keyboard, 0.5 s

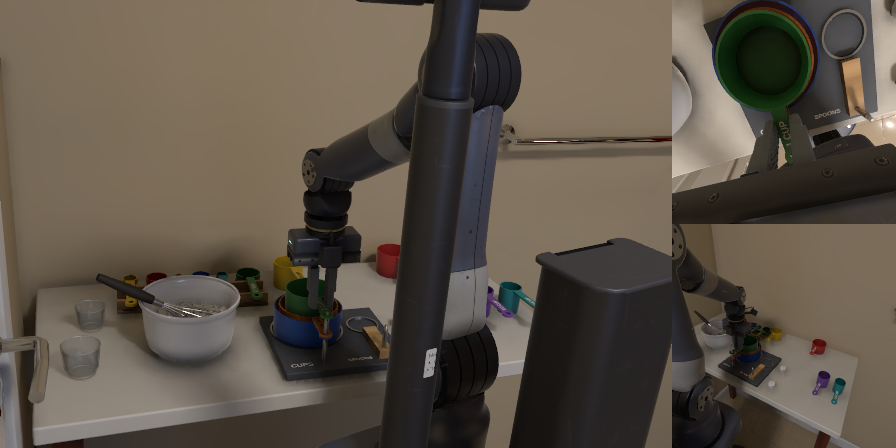R 13 542 1103, 0 100 0, 95 0 30, 15. Base. Camera 1491, 2 35 94, 100 -7 0

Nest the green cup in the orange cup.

> f9 x7
